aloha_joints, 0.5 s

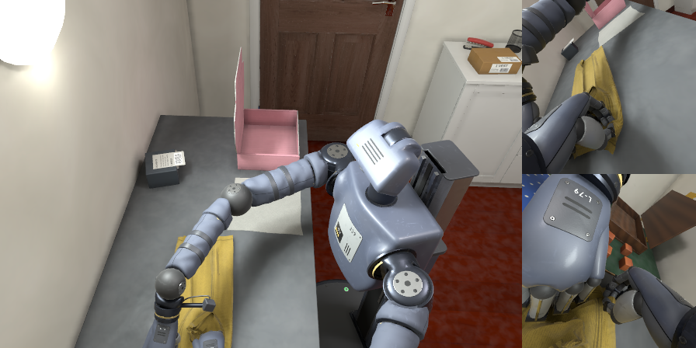R joints 85 -6 -84 47 91 -55 -14, 635 159 814, 0 0 -100, 45 89 0, 1, tips 16 44 120, 21 58 123, 4 62 124, -13 60 122, -28 62 109. L joints 72 50 -68 92 109 -76 -56, 519 182 816, 0 -1 -100, 5 100 -1, 1, tips 17 -44 119, 20 -59 123, 4 -61 123, -12 -62 122, -28 -64 109. Torso joints 530. Base. Camera 520 597 1879, -18 -69 -70, -97 24 1
[1.264, 0.869, -1.192, 1.600, 1.907, -1.331, -0.971, 0.01, 0.017, -0.044, 0.119, 0.020, -0.059, 0.123, 0.004, -0.061, 0.123, -0.012, -0.062, 0.122, -0.028, -0.064, 0.109, 1.487, -0.096, -1.474, 0.814, 1.588, -0.958, -0.242, 0.02, 0.016, 0.044, 0.120, 0.021, 0.058, 0.123, 0.004, 0.062, 0.124, -0.013, 0.060, 0.122, -0.028, 0.062, 0.109, 0.530, 0.000, 0.000, 0.000]

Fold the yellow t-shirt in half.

[1.260, 0.858, -1.196, 1.598, 1.898, -1.325, -0.964, 0.00, 0.017, -0.049, 0.119, 0.020, -0.054, 0.122, 0.004, -0.058, 0.123, -0.012, -0.057, 0.122, -0.028, -0.060, 0.109, 1.481, -0.078, -1.477, 0.839, 1.581, -0.956, -0.234, 0.01, 0.017, 0.050, 0.118, 0.020, 0.052, 0.122, 0.004, 0.057, 0.123, -0.013, 0.057, 0.122, -0.027, 0.058, 0.109, 0.530, 0.000, 0.000, 0.000]
